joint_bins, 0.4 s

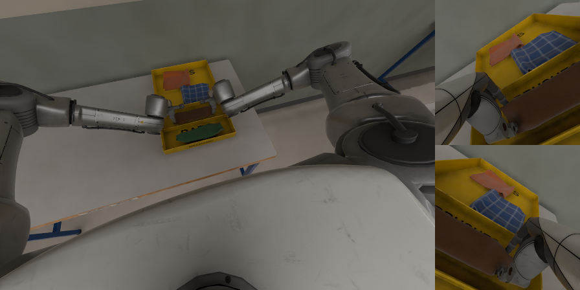R joints 61 50 -96 107 23 -58 105, 628 -157 826, -5 8 -100, 100 -8 -5, 17, tips 15 27 134, 17 74 135, 7 47 80, -11 44 71. L joints 75 36 -111 102 27 -57 118, 634 54 827, -4 -7 -100, -100 -3 5, 17, tips 15 -27 134, 16 -74 135, 7 -47 80, -11 -43 71. Torso joints 784. Base. Camera 116 -20 1461, 41 -14 -90, -31 -95 0

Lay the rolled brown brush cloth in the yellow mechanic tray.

130 135 130 134 131 128 125 40 128 128 128 128 128 128 128 128 128 128 128 128 131 136 129 135 129 128 126 42 128 128 128 128 128 128 128 128 128 128 128 128 128 128 128 128
